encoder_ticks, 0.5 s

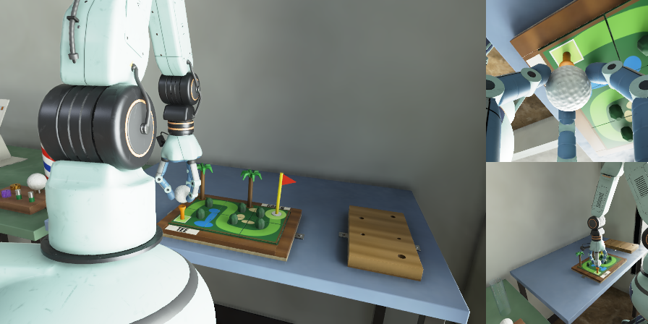R joints 11 9 143 3 20 62, 263 -57 95, -1 -1 -100, 26 -97 1, 38, tips 0 -25 147, 24 14 147, -24 14 146. Torso joints 269. Base. Camera -491 -199 410, 96 0 -29, 1 -100 4
2172,2153,3680,2080,2272,2750,38,0,-25,147,24,14,147,-24,14,146,269,0,0,2048

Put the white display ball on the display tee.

2170,2159,3678,2092,2266,2740,23,0,-18,144,15,7,144,-17,9,143,269,0,0,2048
